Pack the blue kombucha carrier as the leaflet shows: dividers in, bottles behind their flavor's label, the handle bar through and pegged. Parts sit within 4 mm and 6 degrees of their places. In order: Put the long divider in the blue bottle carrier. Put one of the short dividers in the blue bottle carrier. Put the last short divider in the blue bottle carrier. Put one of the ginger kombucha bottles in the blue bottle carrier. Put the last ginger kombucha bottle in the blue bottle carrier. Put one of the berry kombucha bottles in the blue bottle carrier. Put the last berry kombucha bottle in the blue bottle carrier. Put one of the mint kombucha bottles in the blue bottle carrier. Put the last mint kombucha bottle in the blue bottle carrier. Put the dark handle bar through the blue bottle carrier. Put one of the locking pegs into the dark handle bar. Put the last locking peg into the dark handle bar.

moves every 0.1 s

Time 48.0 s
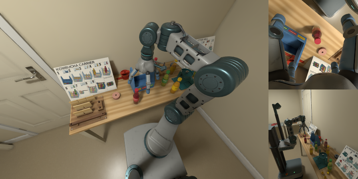C552 R515602349500600500402500481160t500407658i593500658m500593658r407500658e562546299

hold
R500497500
R500490500e500491500
R500484500e500482500
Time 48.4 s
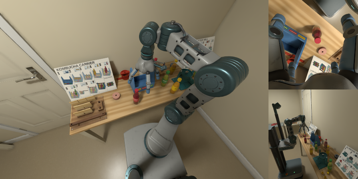C552 R515602349500600500402500481160t500407658i593500658m500593658r407500658e562547299

R500482500e500480500
R500487500e500487500
R500494500e500494500
hold
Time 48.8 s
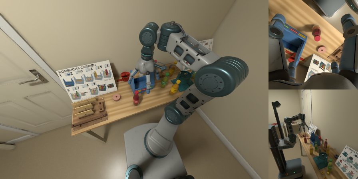C552 R515602349500600500402500481160t500407658i593500658m500593658r407500658e562546299

hold
R487501499500502500500t500503500i497500500m500497500r503500500
R472502498500505500500t500512500i488500500m500488500r512500500e483502505
R457503498500507500500e472503505
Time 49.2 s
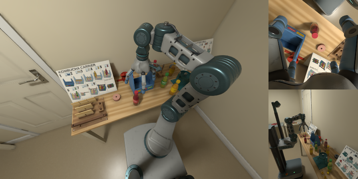C552 R507603349500600500401500486153t500414658i586500658m500586658r414500658e559546300

R449503497500508500500t500511500i489500500m500489500r511500500e462504503
R447502497500508500500t500511499i490500499m500490499r510500499e451504497
R445503497500509500500t500511500i489500500m500489500r511500500e446504491
R444505496500509500500t500511500i489500500m500489500r511500500e450502495
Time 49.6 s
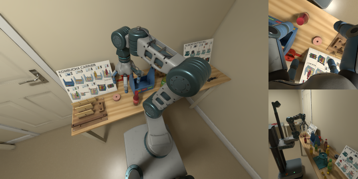C552 R484605348500600499400500499126t500428658i573500658m500573658r426500658e540547300

R446506496501508500500t500512500i489500500m500489500r511500500e457498504
R448509499501508500500t500512500i489500500m500489500r511500500
R448515499501508500500t500511500i489500500m500489500r511500500
R449521500501508500500t500512500i489500500m500489500r511500500
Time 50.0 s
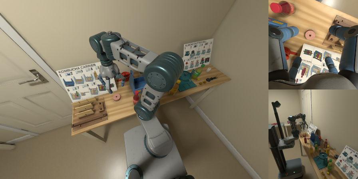C552 R462610347501600500401501511099t500442658i561500658m500561658r439500658e522546304

R450523501500508501500t500512500i489500500m500489500r511500500
R452526502500508501500t500512500i488500500m500488500r512500500
R453529503501508501500t500512500i488500500m500488500r512500500
R455531502501508501500t500512500i488500500m500488500r512500500
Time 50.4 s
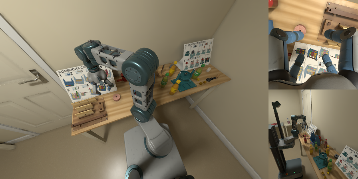C552 R442622348501600500403501523071t500458658i548500658m500548658r452500658e505546310

R455532501501508501500t500513500i487500500m500487500r513500500
R455533502500507501500t500513500i487500500m500487500r513500500
R455532501500507501500t500506500i487500500m500487500r513500500
R454531500501507501500t500503499i495500499m500495499r505500499
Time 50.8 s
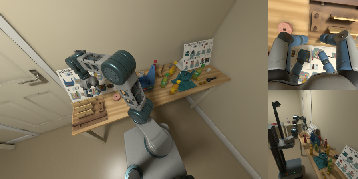C552 R423635348501600499406502534043t500470658i533500658m500533658r467500658e486551315

R453529499501506502500t500509497i488500496m500488496r512500496
R452528499501505502500t500502500i495500500m500495500r505500500
R453528499500504501500t500506498i488500496m500488496r512500496
R455528497500503501500t500497501i501500501m500501501r499500501
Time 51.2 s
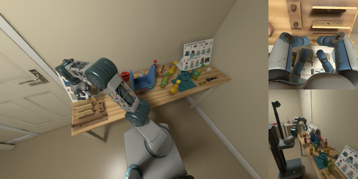C552 R403647347501600499409501541029t500476656i524500656m500524656r476500656e468560317

R458527497t500498501i502500501m500502501r498500501
R467522498
R477517498
R489509499
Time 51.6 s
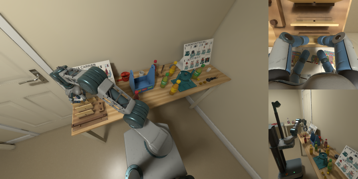C552 R391656346501600499409501541035t500473657i527500657m500527657r473500657e455571318

R497503500
R500500501
hold
hold
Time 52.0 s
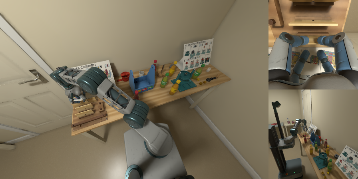C552 R391656346500600500409500541035t500473657i527500657m500527657r473500657e455572318

R500507502
R500514504
R500518503
R500517501
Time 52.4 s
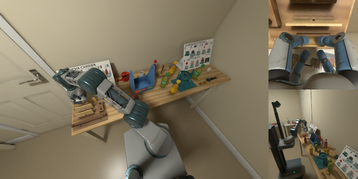C552 R391662347500600500409500541035t500473657i527500657m500527657r473500657e454574319

R500515500
R500513500
R500507500
hold
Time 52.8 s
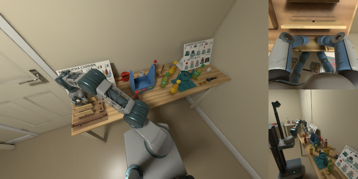C552 R391666347500600500409500541035t500473657i527500657m500527657r473500657e452576320

R500500500
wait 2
Rt500505500i496500500m500496500r504500500
hold
Rt500505500i496500500m500496500r504500500
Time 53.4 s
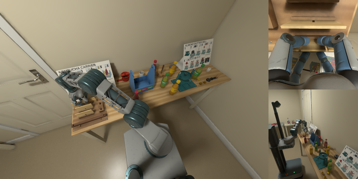C552 R390666347500600500409500541030t500476658i525500657m500525657r475500657e452576320

Rt500505500i496500500m500496500r504500500
Rt500505500i496500500m500496500r504500500
Rt500505500i496500500m500496500r504500500
Rt500505500i496500500m500496500r504500500
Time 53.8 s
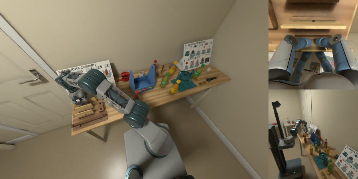C552 R390666347500600500409500541019t500482658i520500657m500520657r480500657e452576320

Rt500505500i496500500m500496500r504500500
Rt500505500i496500500m500496500r504500500
Rt500505500i496500500m500495500r504500500
Rt500500499i496500500m500501500r500500501
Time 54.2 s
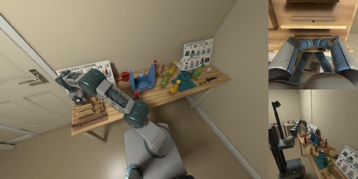C552 R390666347500600500409500541011t500487658i516500657m500517658r483500658e452576320

Rt500499499i495500500m500501500r499500500
Ri495500500
Rt500503499i498500499m500496498r505500498
Rt500508496i490500494m500487494r513500494
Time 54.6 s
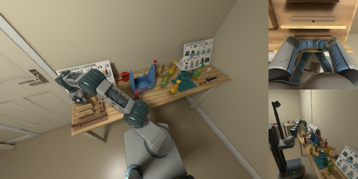C552 R390666347500600500409500541012t500487657i513500658m500517657r483500658e452576320

Rt500513493i483500489m500480489r521500489
R501494500t500514492i480500487m500479488r521500488
R501482500t500513493i481500488m500481489
R506475500m500482490
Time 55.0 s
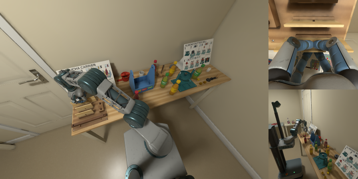C552 R391661347500600500409500541007t500488656i512500656m500514656r486500657e453574319

R516475500
R529477502
R540476504500501500500
R547475505
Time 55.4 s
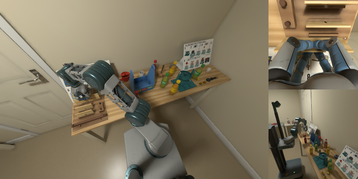C552 R404652348499600500409499542007t500488656i512500656m500514656r486500657e464564319

R550476506500501499500
R551478508500501499500
R551481510499502499500
R552482511499502499500
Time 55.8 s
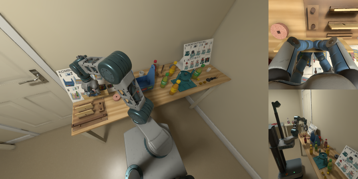C552 R425643352499600500410499544007t500488656i512500656m500514656r486500657e482553318

R552484512
R553485512500502499500
R553487512500503499500
R553488512500503499500i482499489m501482490r519499489
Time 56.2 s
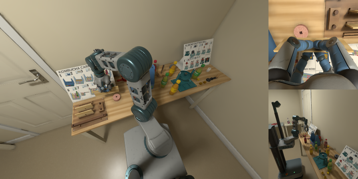C552 R448637357499600501411499546007t500488656i512500656m500514656r486500657e500548315

R553489512499503499500i482499489m501482490r519499489
R553490512499503499500i482499489m501482490r519499489
R553490512500503500500i482499489m502482490r519499489
R554490511500503500500i482499489m502482490r519499489
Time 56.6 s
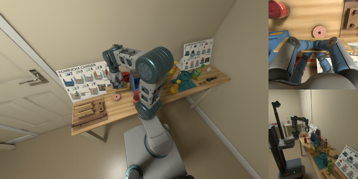C552 R470633362499600501414499550007t500488656i512500656m500514656r486500657e516546312

R554491510500504499500i482499489m502482490r519499489
R554491509500504499500i482499489m502482490r520499489
R554491508499504499500i482499489m502482490r520499489
R554490506499504499500i482499489m502482490r519499489
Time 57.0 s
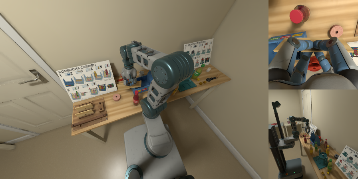C552 R493629366499600500417499555007t500488656i512500656m500514656r486500657e529546306

R554490505500505499500i482499489m502482490r519499489
R554489504500506499500i482499489m502482490r519499488
R554489502500506500500i482499489m502482490r519499488
R551489502500506500500t501512493i482499489m502482490r519499488
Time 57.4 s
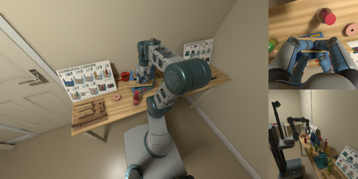C552 R516624367499600500421499562007t500488656i512500656m500514656r486500656e538547300

R547489502500506499500t501512493i482499489m503482490r519499489
R538492504500505499500t501512493i482499489m503482490r519499489
R527496507500505499500t501512493i482499489m503482490r519499489
R517502511499504499500t501512493i482499489m503482490r519499489
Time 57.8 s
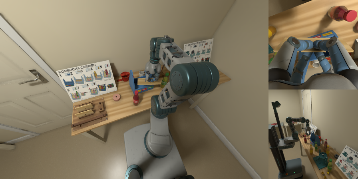C552 R531621369500600500426499568007t500489656i512500656m500514656r486500656e541547298

R508507516500503499500t501512493i482499489m503482490r519499489
R499513523500503500500t501512493i482498489m503482490r519498489
R491519529500503500500t501512493i482498489m503482490r519498489
R484525535t501512493i482498489m503482490r519498489
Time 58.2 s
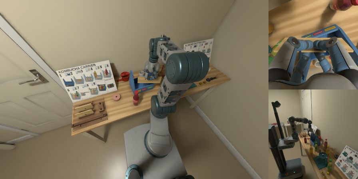C552 R530628380500600499429500570007t500489656i512500656m500514656r486500656e540546308

R480529539t501512493i482498489m503482490r519498489
R478530539501501500500t501512493i482498489m503482490r519498489
R477529537t501512493i482498489m503482490r519498489
R480525531t501512493i482498489m503482490r519498489
